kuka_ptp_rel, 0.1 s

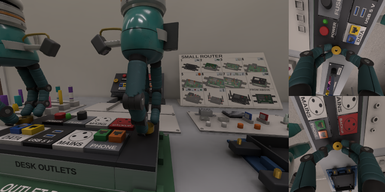R joints 132 39 -84 117 102 -81 114, 362 28 68, 4 -2 -100, 99 -15 4, 22, tips 0 -20 145, 12 19 146, -12 19 146. L joints 143 98 -110 139 -80 75 -108, 372 262 67, 5 0 -100, -99 -12 -5, 21, tips 0 20 144, 12 -20 146, -12 -18 146. Torso joints 358. Base. Camera 184 10 133, 98 11 -16, 11 -99 0

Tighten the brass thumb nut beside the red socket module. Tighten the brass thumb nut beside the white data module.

R: PTP_REL {A1 -1.20, A2 0.46, A3 1.23, A4 0.67, A5 -0.87, A6 -0.48, A7 -12.44}
R: GRIP(24.1)
R: SET_index({index_x 0.0, index_y 0.9, index_z 0.0})
L: PTP_REL {A1 -0.55, A2 -0.42, A3 0.77, A4 -0.07, A5 0.10, A6 0.63, A7 13.16}
L: GRIP(24.5)
L: SET_thumb({thumb_x 0.0, thumb_y 0.9, thumb_z 0.5})
L: SET_middle({middle_x 0.0, middle_y -1.5, middle_z 0.9})
